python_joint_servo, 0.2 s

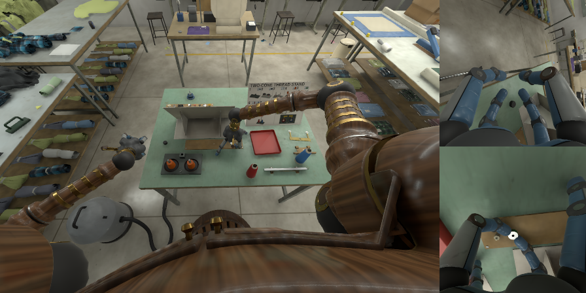R joints 41 80 -124 98 73 -59 36, 622 -206 7, 0 0 -100, 88 47 0, 17, tips 0 -18 162, 135 0 166, 0 18 162, -136 0 166. L joints 83 64 -122 124 -1 -66 -84, 661 381 137, 76 19 -62, 52 40 76, 44, tips 0 32 179, 32 0 178, 0 -32 179, -32 0 179. Torso joints 420. Base. Head -11 58. Camera 104 -13 869, 51 -10 -85, -20 -98 0
right.servo_j([0.718, 1.393, -2.159, 1.702, 1.273, -1.022, 0.633])
right.gripper.move(0.017)
right.move_thumb(0.000, -0.018, 0.162)
right.move_index(0.135, 0.000, 0.166)
right.move_middle(0.000, 0.018, 0.162)
right.move_ring(-0.136, 0.000, 0.166)
left.servo_j([1.443, 1.113, -2.121, 2.159, -0.023, -1.143, -1.460])
left.gripper.move(0.044)
left.move_thumb(0.000, 0.032, 0.179)
left.move_index(0.032, 0.000, 0.178)
left.move_middle(0.000, -0.032, 0.179)
left.move_ring(-0.032, 0.000, 0.179)
torso.move(0.420)
base.move(0.000, 0.000, 0.000)
head.move(-0.200, 1.020)

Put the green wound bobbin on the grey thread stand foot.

right.gripper.move(0.002)
right.move_thumb(0.000, -0.015, 0.160)
right.move_index(0.127, 0.000, 0.171)
right.move_middle(0.000, 0.014, 0.160)
right.move_ring(-0.128, 0.000, 0.171)
head.move(-0.201, 1.020)
